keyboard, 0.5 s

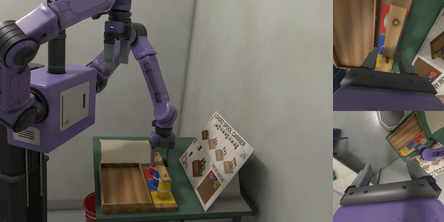R -130 214 1038, 0 100 0, 29 0 96, 94. L 42 646 1256, 0 100 0, 98 0 22, 58. Base. Camera 1569, 3 32 95, 99 -10 0

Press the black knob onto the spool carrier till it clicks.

L> d6 r42 w46
